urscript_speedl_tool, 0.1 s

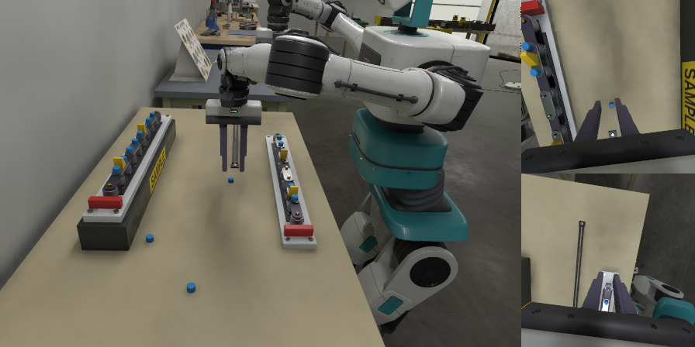R 58 293 1208, 0 100 -1, 100 0 4, 22. L -47 420 840, 1 100 -1, -100 1 -5, 32. Base. Camera 479, 2 46 89, 100 -5 0

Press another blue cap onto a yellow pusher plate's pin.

speedl(in_tool([0.007, 0.008, -0.006, 0.00, 0.00, 0.00]), a=5) # right
rq_move(211) # right
speedl(in_tool([-0.047, 0.012, 0.082, 0.00, 0.00, 0.00]), a=5) # left
rq_move(192) # left
set_base([0.000, 0.000, 0.00])
